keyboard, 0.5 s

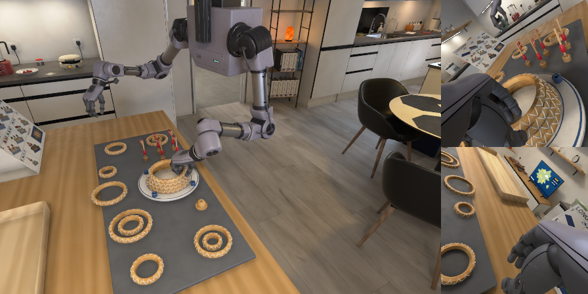R -607 547 1201, 0 100 0, -40 0 -92, 23, tips 15 28 124, 22 66 125, 5 66 125, -11 40 66, -27 38 59. L -148 646 850, -14 99 8, 90 16 -41, 22, tips 15 -28 125, 22 -65 125, 5 -65 125, -11 -41 64, -27 -38 58. Base. Camera 1583, 0 53 85, 100 -1 0

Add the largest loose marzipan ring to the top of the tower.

L> a24 r20 s49 k1 q8 l2 little 0 0 1
